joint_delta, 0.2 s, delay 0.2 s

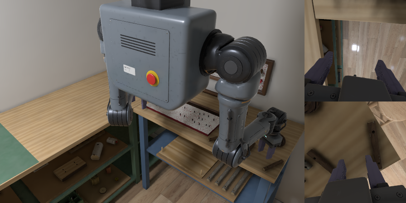R joints 2 0 5 88 9 -89 14, 439 -295 46, 0 0 -100, -48 -88 0, 44. L joints -14 -12 33 120 -9 -101 -34, 286 390 130, 0 0 -100, -14 -99 0, 94. Torso joints 645. Base. Camera -558 -468 869, 64 57 -52, 66 -75 -2

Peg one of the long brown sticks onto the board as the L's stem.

R485501549540464474438500
